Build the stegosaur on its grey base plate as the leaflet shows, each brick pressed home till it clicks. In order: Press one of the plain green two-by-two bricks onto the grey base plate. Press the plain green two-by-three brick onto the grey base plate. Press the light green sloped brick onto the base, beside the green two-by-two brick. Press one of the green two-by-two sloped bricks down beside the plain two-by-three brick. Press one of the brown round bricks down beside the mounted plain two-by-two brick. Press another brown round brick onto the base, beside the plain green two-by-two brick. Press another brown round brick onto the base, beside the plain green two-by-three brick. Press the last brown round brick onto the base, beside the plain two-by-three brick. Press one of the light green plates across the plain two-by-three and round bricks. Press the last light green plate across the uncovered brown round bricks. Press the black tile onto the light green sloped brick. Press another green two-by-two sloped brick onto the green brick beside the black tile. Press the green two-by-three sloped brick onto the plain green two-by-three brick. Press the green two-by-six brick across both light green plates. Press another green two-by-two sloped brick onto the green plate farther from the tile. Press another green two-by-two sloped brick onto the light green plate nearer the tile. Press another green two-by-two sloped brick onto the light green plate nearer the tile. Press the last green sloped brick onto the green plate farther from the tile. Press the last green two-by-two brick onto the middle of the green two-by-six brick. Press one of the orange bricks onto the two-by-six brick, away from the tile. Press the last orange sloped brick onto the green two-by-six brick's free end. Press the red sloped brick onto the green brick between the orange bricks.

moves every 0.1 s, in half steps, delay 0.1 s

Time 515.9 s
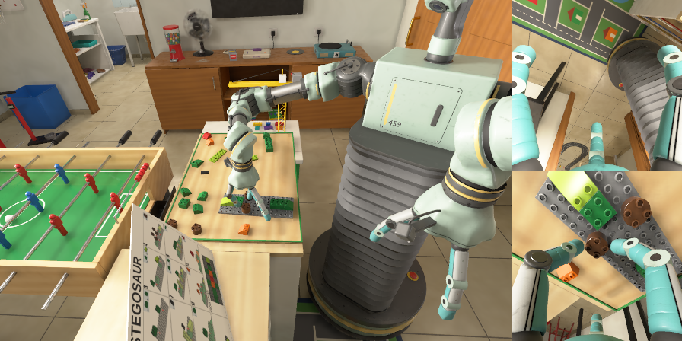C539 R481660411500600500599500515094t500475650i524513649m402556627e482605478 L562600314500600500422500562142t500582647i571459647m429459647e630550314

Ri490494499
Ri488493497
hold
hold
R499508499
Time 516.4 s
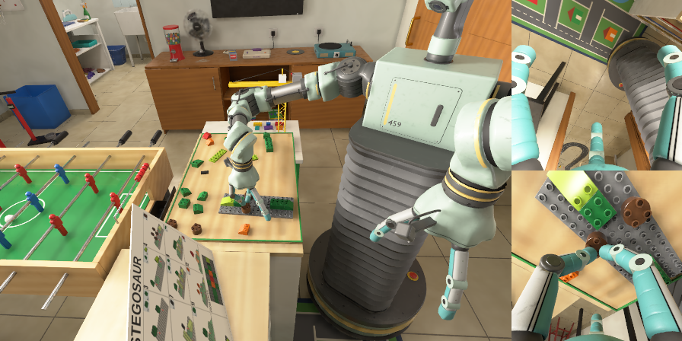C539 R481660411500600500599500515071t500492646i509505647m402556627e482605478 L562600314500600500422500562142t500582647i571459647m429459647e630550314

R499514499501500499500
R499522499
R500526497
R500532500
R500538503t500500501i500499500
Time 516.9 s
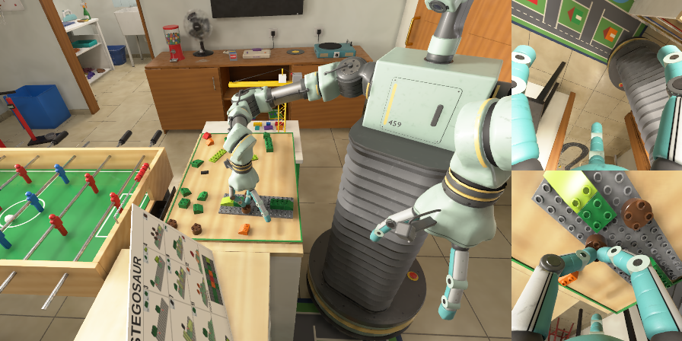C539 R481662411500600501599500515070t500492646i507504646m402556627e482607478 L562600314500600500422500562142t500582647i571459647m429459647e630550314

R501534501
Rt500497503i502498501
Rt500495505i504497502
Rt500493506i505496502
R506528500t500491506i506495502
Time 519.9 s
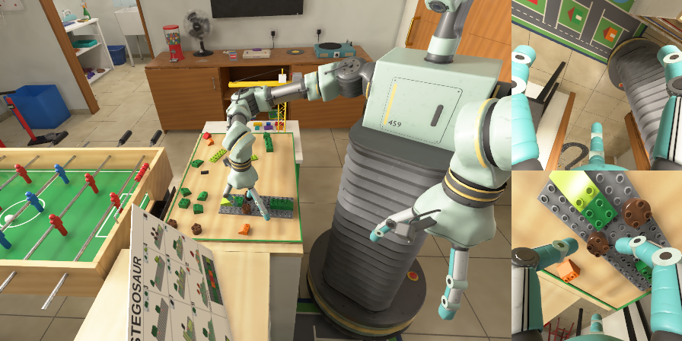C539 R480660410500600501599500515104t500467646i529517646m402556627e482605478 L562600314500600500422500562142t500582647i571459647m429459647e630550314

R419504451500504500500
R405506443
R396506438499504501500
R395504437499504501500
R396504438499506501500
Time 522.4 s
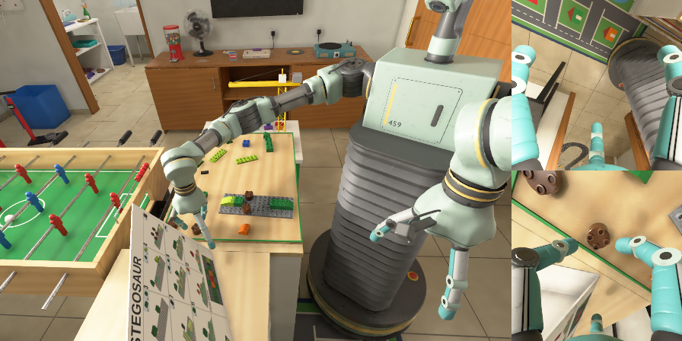C539 R442663389500600500600500507104t500466646i529517646m402556627e483602443 L562600314500600500422500562142t500582647i571459647m429459647e630550314

R497536497
R498530496
hold
hold
hold
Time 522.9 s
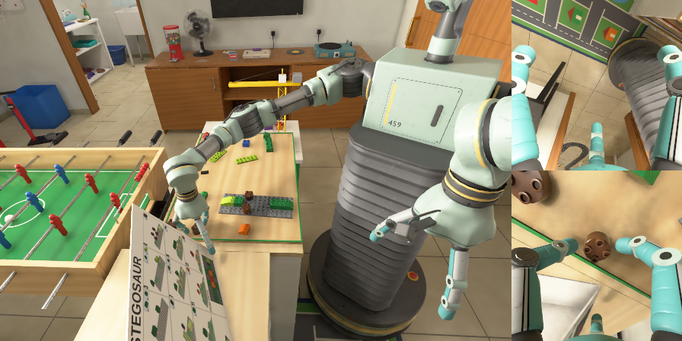C539 R442668389500600500600500505104t500466646i529517646m402556627e483605443 L562600314500600500422500562142t500582647i571459647m429459647e630550314

hold
Rt500509500i492495500
hold
hold
hold
Rt500504499i497498500
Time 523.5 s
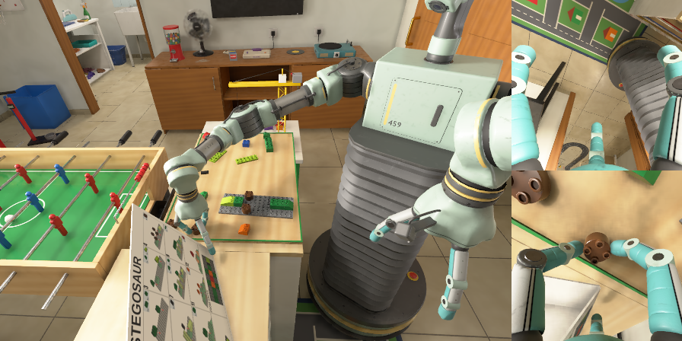C539 R442668389500600500600500505094t500474647i523513646m402556627e484605443 L562600314500600500422500562142t500582647i571459647m429459647e630550314

Rt500506498i495497500
Rt500507498i494497500
Rt500507498i493495499
Ri493493498
Rt500504499i493491496
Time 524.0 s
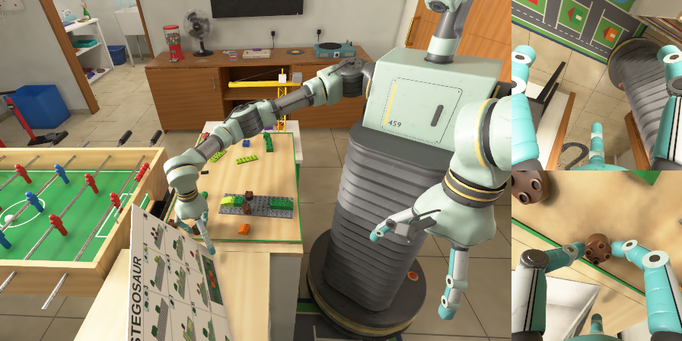C539 R442668389500600500600500506092t500477646i522515648m402556627e483605443 L562600314500600500422500562142t500582647i571459647m429459647e630550314

hold
hold
hold
R498494496
R498482496
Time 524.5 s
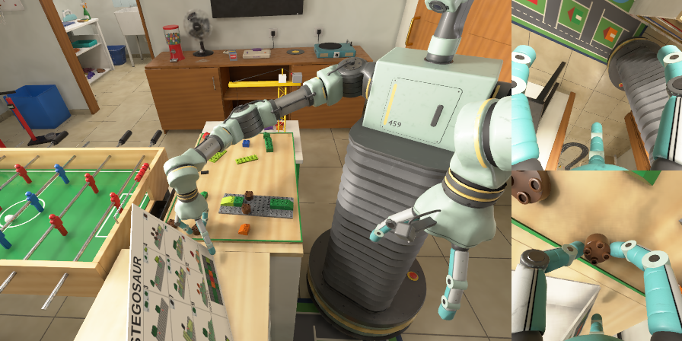C539 R443668389500600500600500506092t500476647i520514647m402556627e483605443 L562600314500600500422500562142t500582647i571459647m429459647e630550314

R497466497
R497458497
R497460497
R497468494
hold
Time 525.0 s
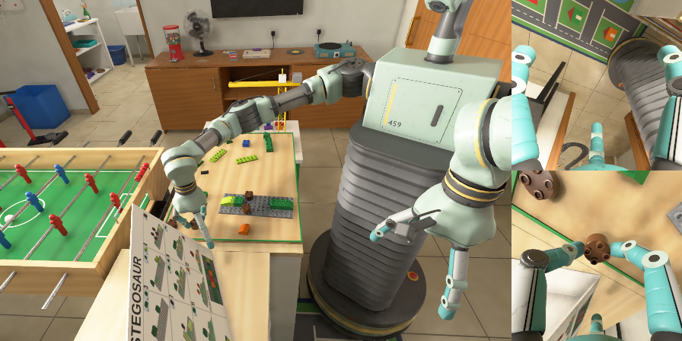C539 R442661389500600500600500506092t500476647i520514647m402556627e482601444 L562600314500600500422500562142t500582647i571459647m429459647e630550314

hold
hold
R498502496
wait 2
R517502508500498500500
R539500520500494500500
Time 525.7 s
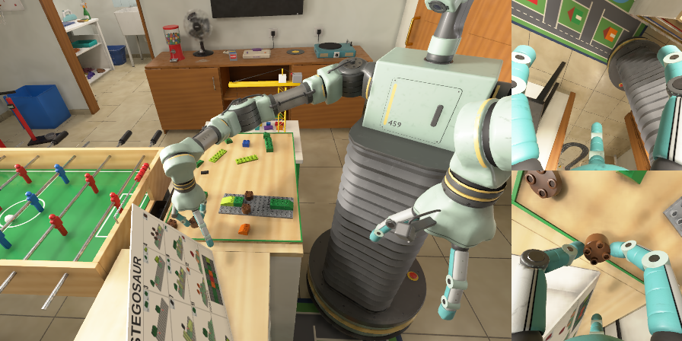C539 R443659389500600500600500506092t500476647i520514647m402556627e482600445 L562600314500600500422500562142t500582647i571459647m429459647e630550314

R568500539500488500500
R589498551500482500500
R605498561501480499500e495512619
R615498565501478499500
R618496565501478499500
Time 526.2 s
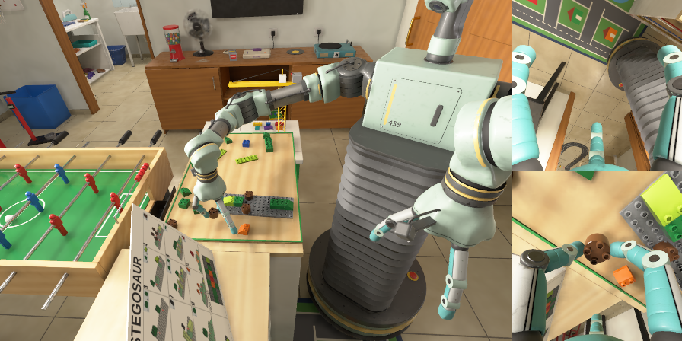C539 R459658399499600500599501516092t500476647i520514647m402556627e480602461 L562600314500600500422500562142t500582647i571459647m429459647e630550314

R619496566501478499500
R619496566501478499500
R618498567500478497500
R615500565500480497500
R608502561500480497500
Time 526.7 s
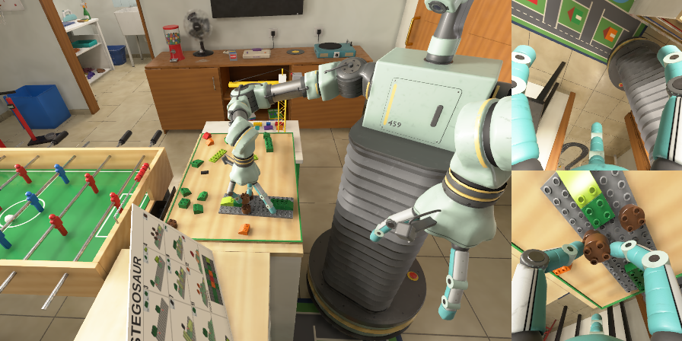C539 R484657414499600500595501532092t500476647i520514647m402556627e481602480 L562600314500600500422500562142t500582647i571459647m429459647e630550314

R589512548501484499500
R568524536503486497500
R540534519
R520536508501494499500
R506528500
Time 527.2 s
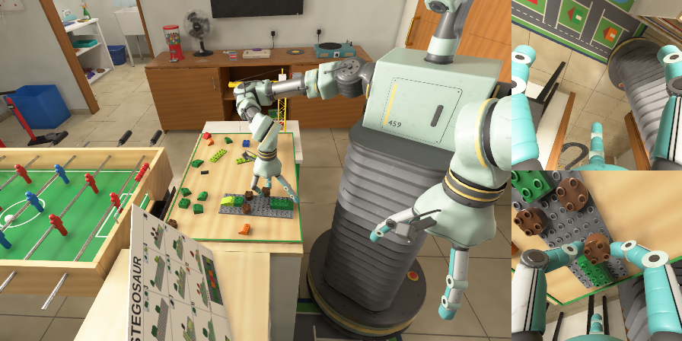C539 R500661423500600500591500541092t500476647i520514647m402556627e484603489 L562600314500600500422500562142t500582647i571459647m429459647e630550314

hold
hold
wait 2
R499504499499500499500
R499506499
R499508499
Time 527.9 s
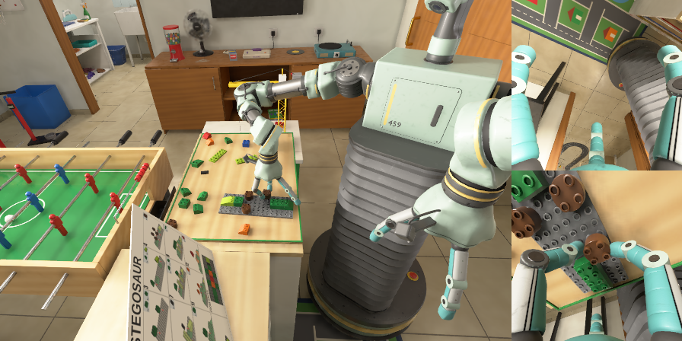C539 R501664423500600500591500542092t500476647i520514647m402556627e484604490 L562600314500600500422500562142t500582647i571459647m429459647e630550314

R500510497
R500512497
R500512497
R500512497
R500510497
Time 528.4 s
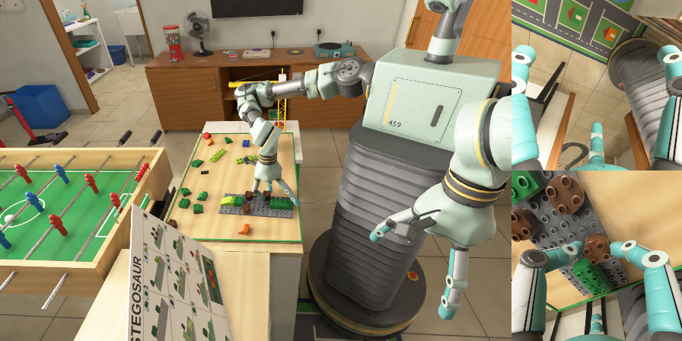C539 R500665424500600499591500542092t500476647i520513647m402556627e484605490 L562600314500600500422500562142t500582647i571459647m429459647e630550314

R500510497
R500508497
hold
hold
Rt500485500i510506500
Rt500488498i509505499
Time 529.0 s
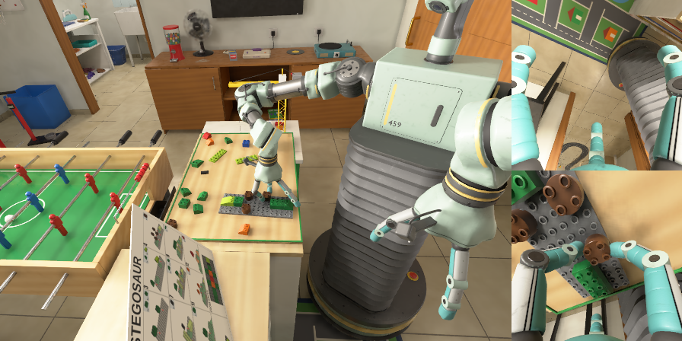C539 R500666423500600499591500542091t500476647i520513647m402556627e485605490 L562600314500600500422500562142t500582647i571459647m429459647e630550314

Rt500488498
Rt500496500i506503500
Rt500501501i502500500
Rt500503501
Rt500503500
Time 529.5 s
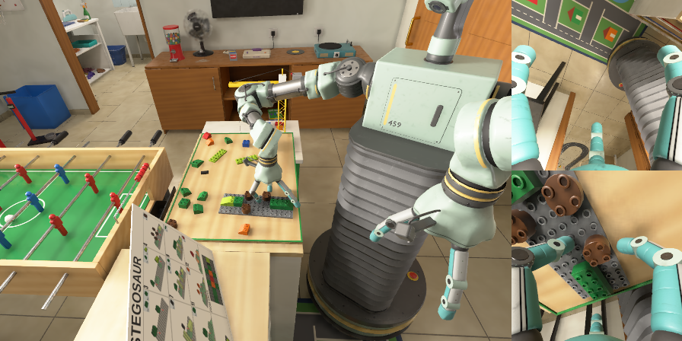C539 R501667424500600499591500542108t500462646i530519646m402556627e485605490 L562600314500600500422500562142t500582647i571459647m429459647e630550314

Rt500502500i499499500
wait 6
R500490497
R500478497
R499468499
R497468500
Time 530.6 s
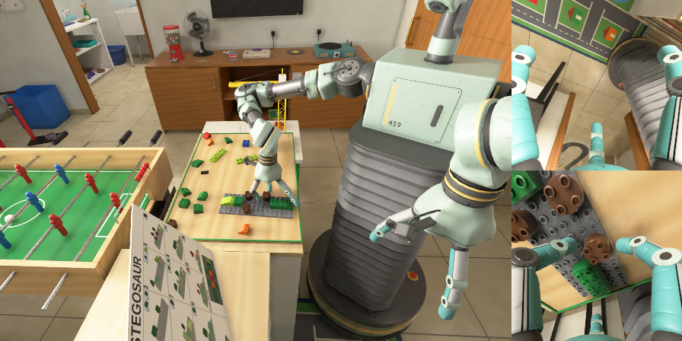C539 R501664424500600499591500542105t500466646i529517646m402556627e484604490 L562600314500600500422500562142t500582647i571459647m429459647e630550314

R493476502
R492486503503500500500
hold
hold
R499502499
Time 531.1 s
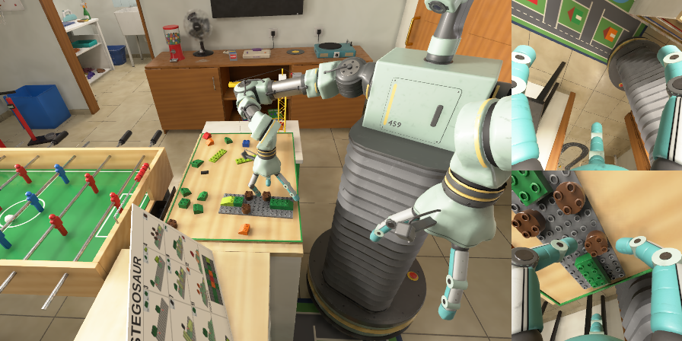C539 R499660425500600500591500542105t500466646i529517646m402556627e484602490 L562600314500600500422500562142t500582647i571459647m429459647e630550314

hold
hold
Rt500511502i493496502
Rt500507504
Rt500509503i493496502
Rt500514500i493496502
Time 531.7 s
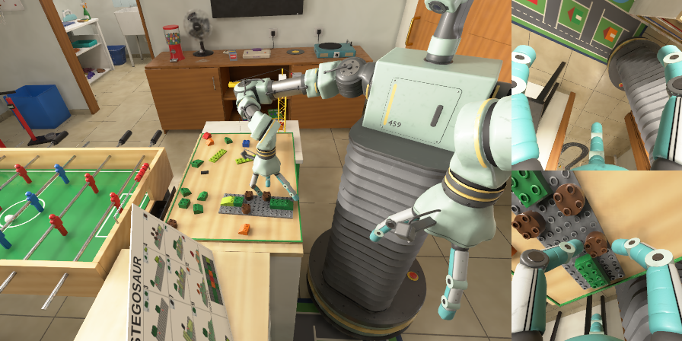C539 R499660425500600500591500542096t500473649i524514648m402556627e484602491 L562600314500600500422500562142t500582647i571459647m429459647e630550314

Rt500517497i492495501
Rt500513497i491494499
Ri489493497
Ri491494497
hold
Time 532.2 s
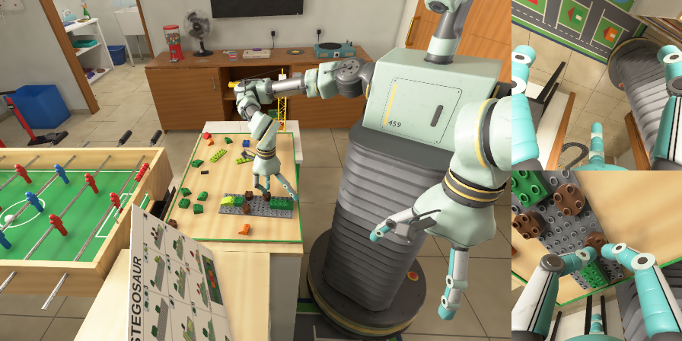C539 R499660425500600500591500542073t500491647i510506648m402556627e484602491 L562600314500600500422500562142t500582647i571459647m429459647e630550314

hold
R498508496
R498516496i499500500
R497522497
R499526499
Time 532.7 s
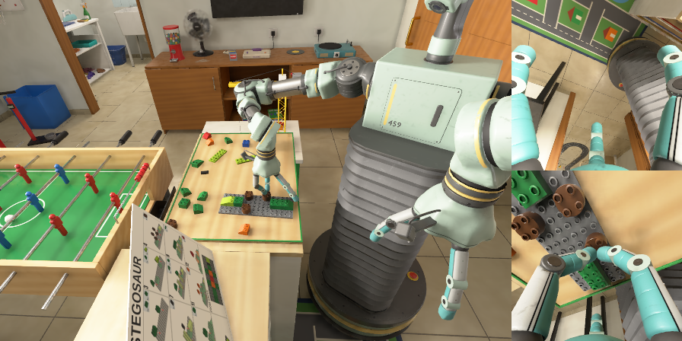C539 R499661425500600500591500542071t500491647i508504647m402556627e484602491 L562600314500600500422500562142t500582647i571459647m429459647e630550314

R500530500
R503538503500500500500i500499500
R503534503i500498501
Rt500498502
Rt500497503i502496503
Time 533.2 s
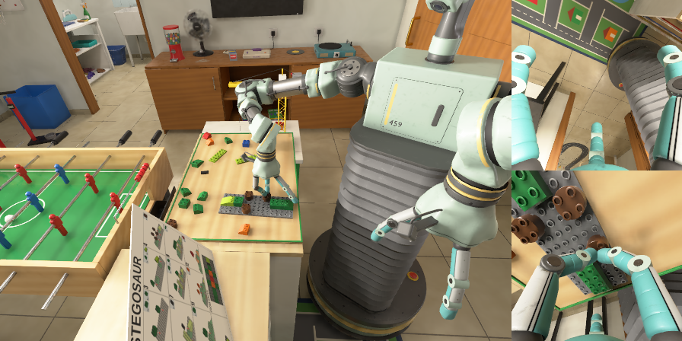C539 R499663425499600499591502542069t500493646i506505646m402556627e484603491 L562600314500600500422500562142t500582647i571459647m429459647e630550314

Rt500496504
R506526503t500494505i505497503
R504520501
R506512500t500497501i502500500
R504502498t500496500i501500499
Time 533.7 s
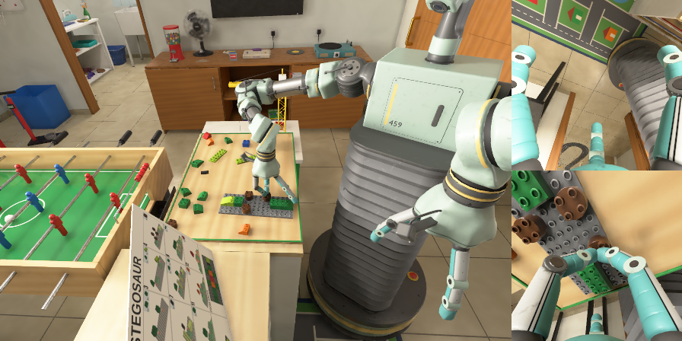C539 R498662424499600499591501542068t500494646i506503647m402556627e484603491 L562600314500600500422500562142t500582647i571459647m429459647e629551314

R503490497t500497498
R503480497t500498500i501501500
R503480497t500501501
hold
hold
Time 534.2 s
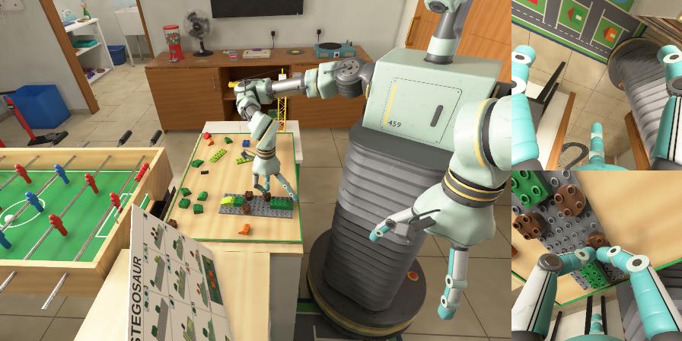C539 R499660425500600500591500542071t500491647i507504647m402556627e484602491 L562600314500600500422500562142t500582647i571459647m429459647e630550314

hold
hold
Rt500491498i507504499
hold
Rt500489499i507504500
Rt500485501i508504499
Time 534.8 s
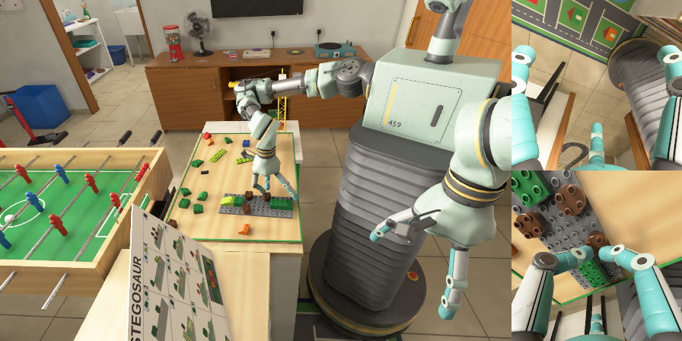C539 R499660425500600500591500542078t500485645i511507646m402556627e484602491 L562600314500600500422500562142t500582647i571459647m429459647e630550314

Rt500484502i509505500
Rt500489501i510505500
Ri511507501
Ri508505501
hold
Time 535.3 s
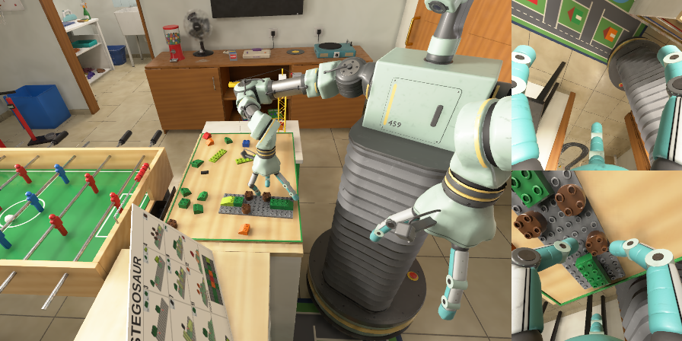C539 R499660425500600500591500542100t500467647i524514646m402556627e484602491 L562600314500600500422500562142t500582647i571459647m429459647e630550314

hold
R498486496
R498470496
R498446496
R500432497
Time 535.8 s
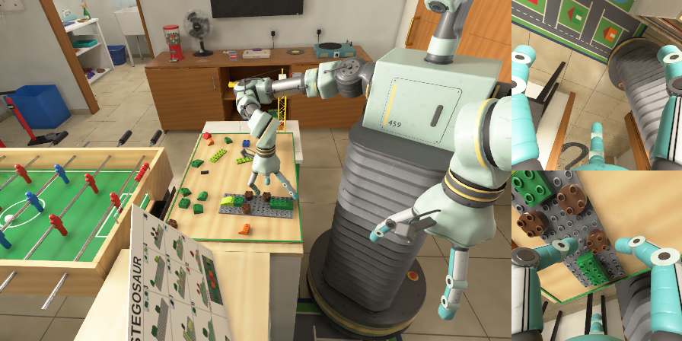C539 R499657425500600500591500542104t500467647i529517647m402556627e484601491 L562600314500600500422500562142t500582647i571459647m429459647e630550314

R500428497
R500436497
R501452496
R500466497
R501480496
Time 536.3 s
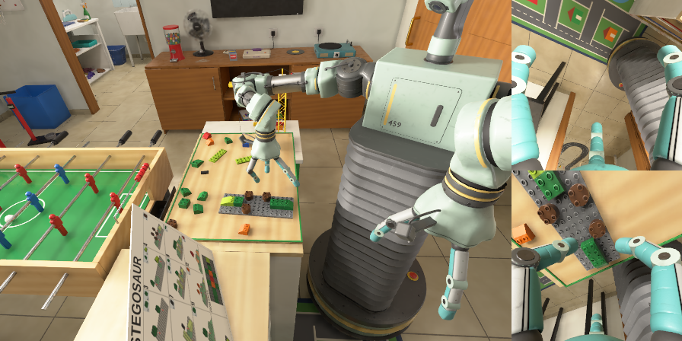C539 R499643425500600500591500542104t500467647i529517647m402556627e482595489 L562600314500600500422500562142t500582647i571459647m429459647e630550314

R500492497
hold
hold
B501499502
B508495511
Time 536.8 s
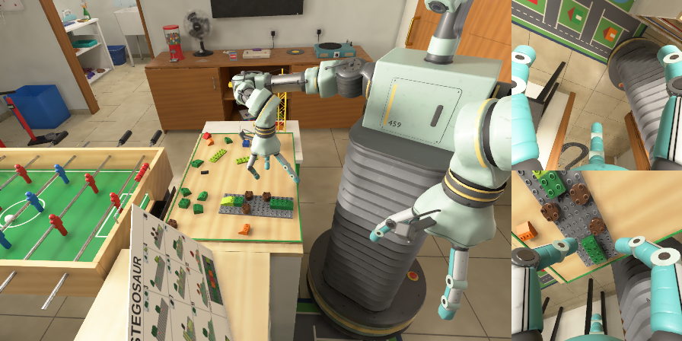C539 R499641424500600500591500542104t500467647i529517647m402556627e482594489 L562600314500600500422500562142t500582647i571459647m429459647e630550314

B518490526
B525486536
B522486532
B512491517
hold
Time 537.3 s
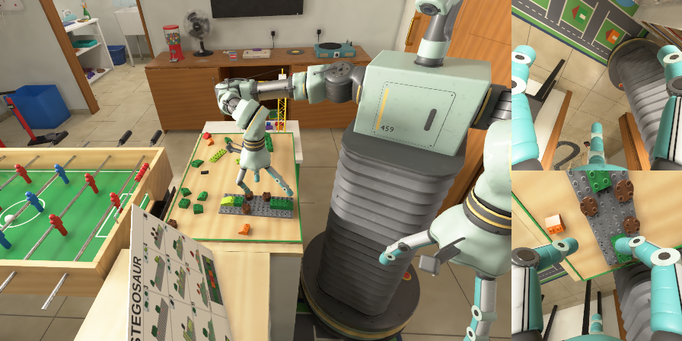C539 R490642408501600500586499551104t500467647i529517647m402556627e469594473 L563601303501600500416500554142t500582647i571459647m429459647e631551312

hold
hold
hold
hold
hold
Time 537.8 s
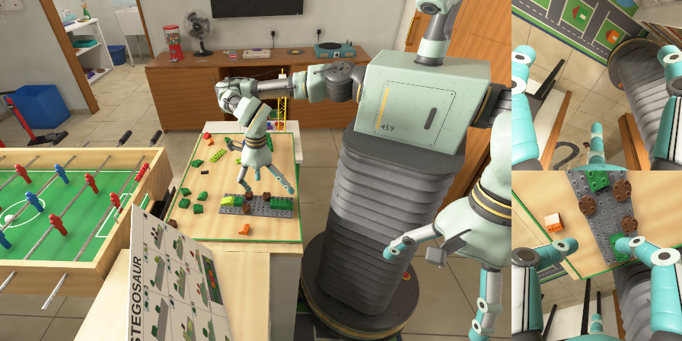C539 R491641410500600500586500551104t500467647i529517647m402556627e468594472 L565599305500600500416500555142t500582647i571459647m429459647e631550312

hold
hold
hold
hold
hold
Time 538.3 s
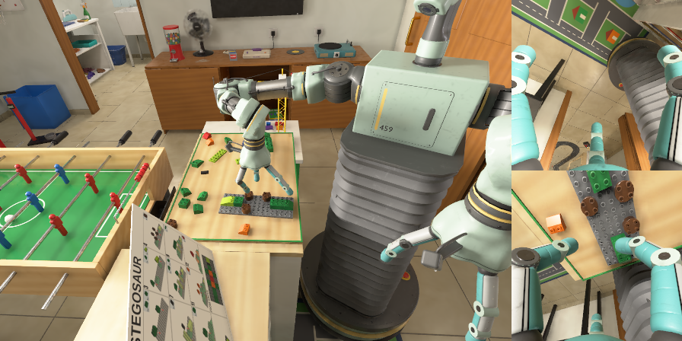C539 R491641409500600500586500551104t500467647i529517647m402556627e468594472 L564599305500600500416500555142t500582647i571459647m429459647e631550311

hold
R498506496 L500506494
R500518497e503510514 L501518496e516510501
R501536499e503530514 L501536496e514528500
R501552499e503544514 L500554497e514544500
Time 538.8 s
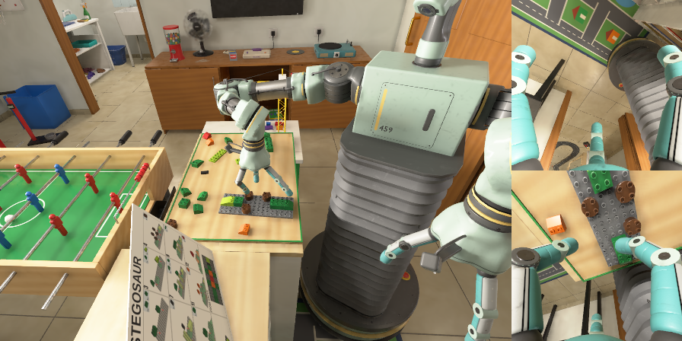C539 R491642409500600500586500551104t500467647i529517647m402556627e468595472 L564601305500600500416500554142t500582647i571459647m429459647e631551311

R500554497e502548513 L498556496e514546500
R498548496e502544513 L498548496e513542501
R500532497 L498532496
hold
hold
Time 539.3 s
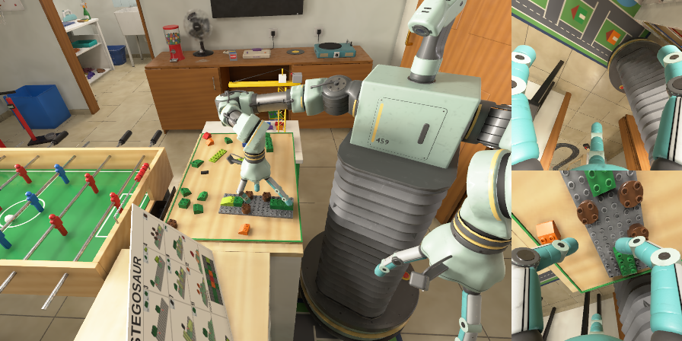C539 R491652409500600500586500551104t500467647i529517647m402556627e468605472 L564611305500600500416500555142t500582647i571459647m429459647e631561311

hold
hold
hold
hold
R480504492500496500500
R457508487500494500500
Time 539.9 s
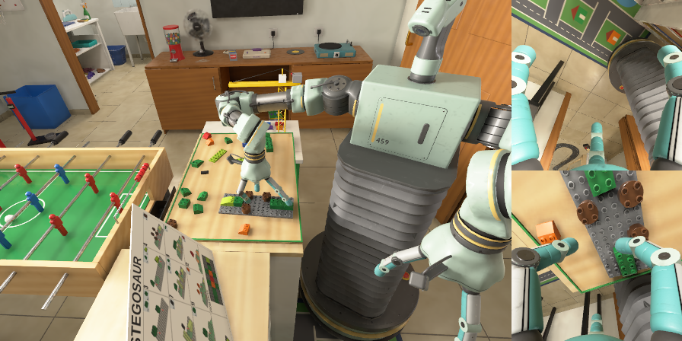C539 R491652409500600500586500551104t500467647i529517647m402556627e468605472 L564611305500600500416500555142t500582647i571459647m429459647e631561311

R426510482500488500500
R405514479500484500500
R386516475500482500500
R376518474501480501500
R372518473500480503500
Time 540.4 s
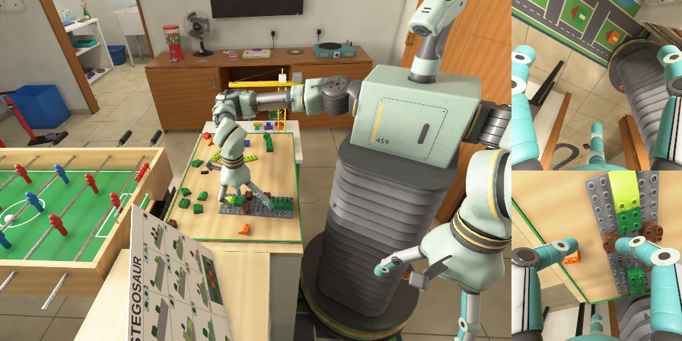C539 R470655405501600500580499560104t500467647i529517647m402556627e467604472 L564611305500600500416500555142t500582647i571459647m429459647e631561311

R372518473500480503500 L501504496
R372518473499480501500
R372518473500478500500
R373518471500478503500
R378518472500480503500
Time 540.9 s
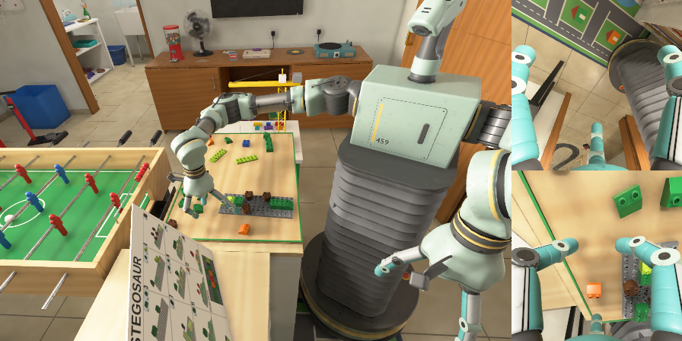C539 R445658401501600500571499571104t500467647i529517647m402556627e466604466 L564611305500600500416500555142t500582647i571459647m429459647e631562311

R390516476500482503500
R407514479500486503500
R429512482500488503500
R447508486500492503500
R467506491
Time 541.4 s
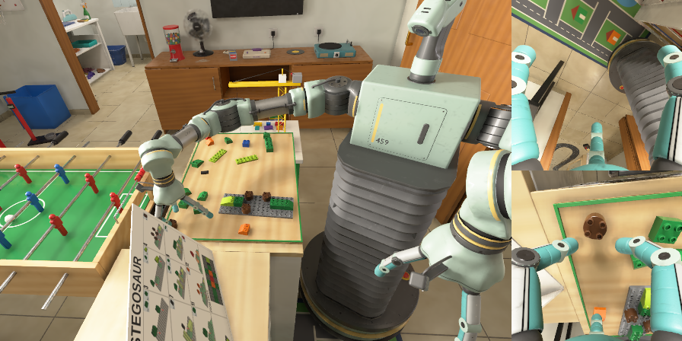C539 R425660397501600500562500579104t500467647i529517647m402556627e466604451 L564611305500600500416500555142t500582647i571459647m429459647e631562311

hold
hold
hold
hold
R499512499
R500524500
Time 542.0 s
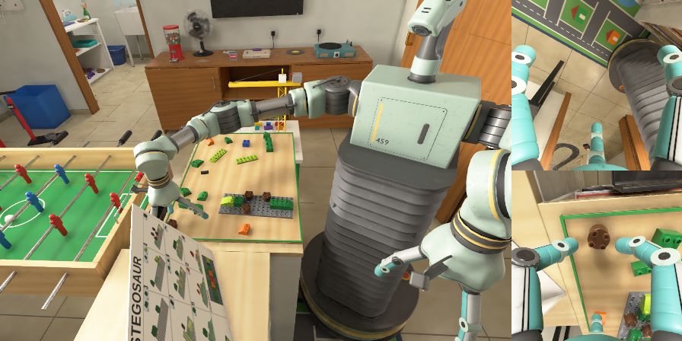C539 R422661396500600500561500579104t500467647i529517647m402556627e466603447 L564611305500600500416500555142t500582647i571459647m429459647e631561311

R500534500
R499538499
R498536496
R498530496
R498518496
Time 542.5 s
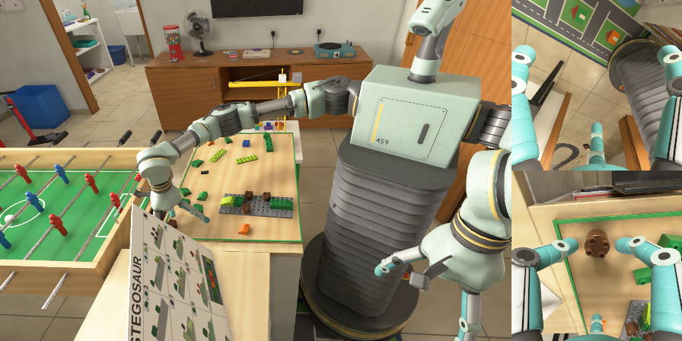C539 R422667397500600500561500579104t500467647i529517647m402556627e467607447 L564611305500600500416500555142t500582647i571459647m429459647e631562311

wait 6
R497502497
hold
hold
Rt500509500i492495500
hold
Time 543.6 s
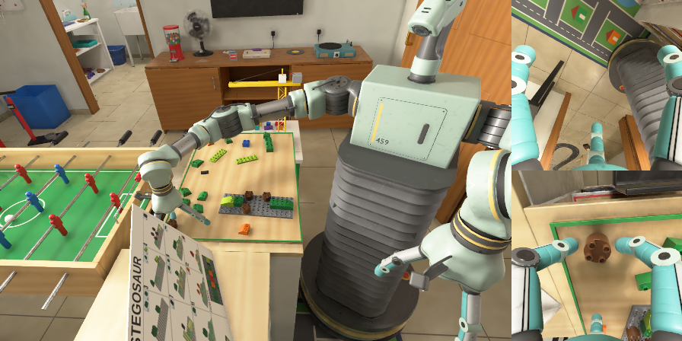C539 R422669397500600500561500579103t500467647i529517647m402556627e467607448 L564611305500600500416500555142t500582647i571459647m429459647e631561311

hold
hold
Rt500504499i497498499
Rt500506498i496497499
Rt500507497i495496498
Rt500506497i494495498
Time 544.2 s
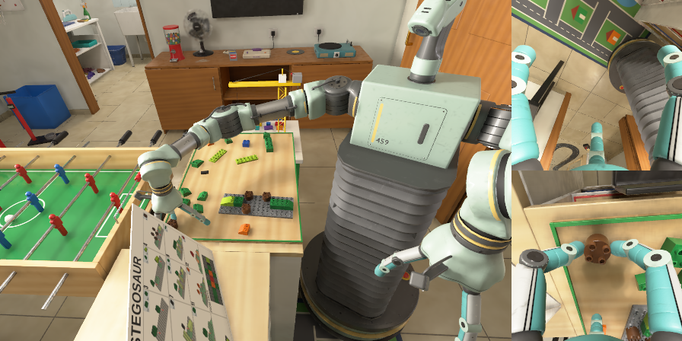C539 R422668397500600500561500579092t500476646i522514647m402556627e467607448 L564611305500600500416500555142t500582647i571459647m429459647e631562311

Ri494493496
Rt500503498i494491496
hold
hold
R497492497
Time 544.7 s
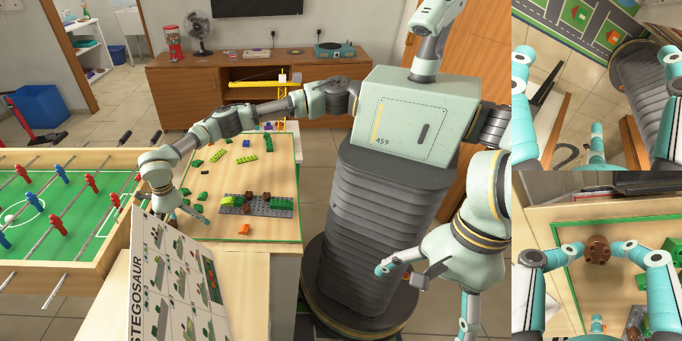C539 R422668397500600500561500579092t500476645i521513646m402556627e467607448 L564611305500600500416500555142t500582647i571459647m429459647e631562311

R497480497
R497466497
R498458496
R498460496
R498468496
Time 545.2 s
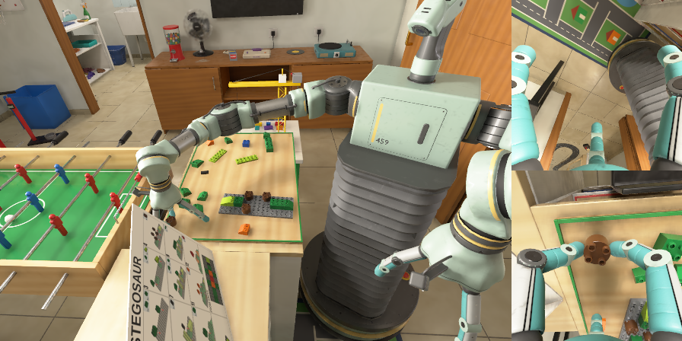C539 R422663397500600500561500579092t500476645i521513646m402556627e466605448 L564611305500600500416500555142t500582647i571459647m429459647e631561311

hold
hold
hold
hold
R520500499500498500500
R544500503500494500500
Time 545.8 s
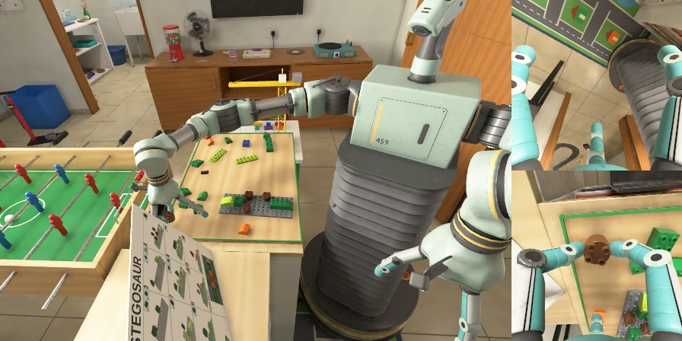C539 R422659397500600500561500579092t500476645i521513646m402556627e466602449 L564611305500600500416500554142t500582647i571459647m429459647e631562311

R575498511500492500500
R599498514500490497500
R618498518500490497500
R628500519501488499500
R632498520500488500500
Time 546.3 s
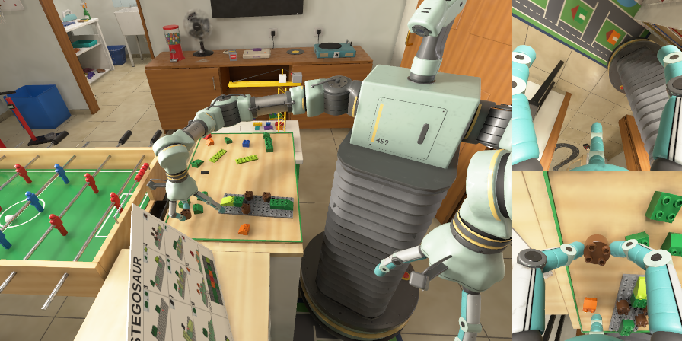C539 R438658399500600500556500583092t500476645i521513646m402556627e466603461 L564611305500600500416500555142t500582647i571459647m429459647e631561311

R635498520501486499500
R635498520500486497500
R634498519500486497500
R632498520500488497500
R634498519501488499500
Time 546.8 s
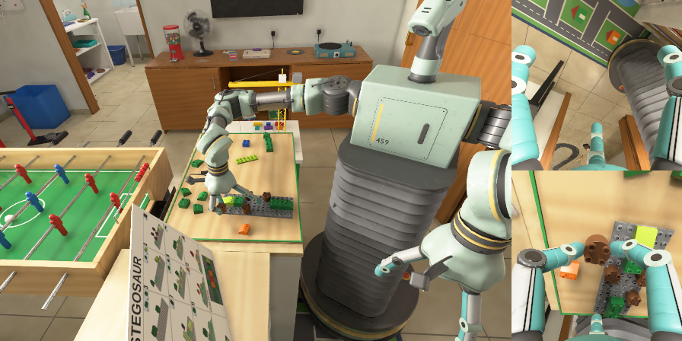C539 R469657405499600500547501588092t500476645i521513646m402556627e467603473 L564611305500600500416500555142t500582647i571459647m429459647e631562311

R629500520501488499500
R621504518501488499500
R598514513500490497500
R574526509500492497500
R544534503
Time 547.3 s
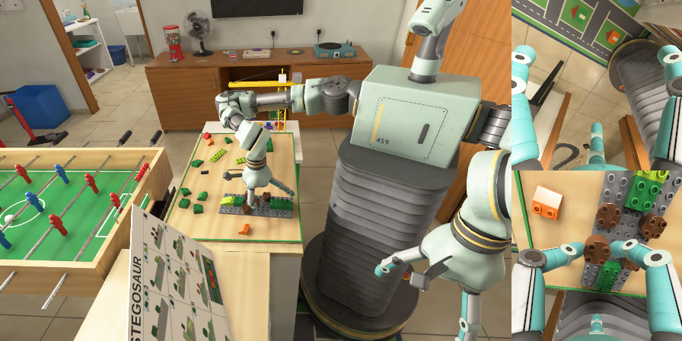C539 R495658409499600500540501592092t500476645i521513646m402556627e468606471 L564611305500600500416500555142t500582647i571459647m429459647e631562311

R521536501
R507526498
hold
R500506497
hold
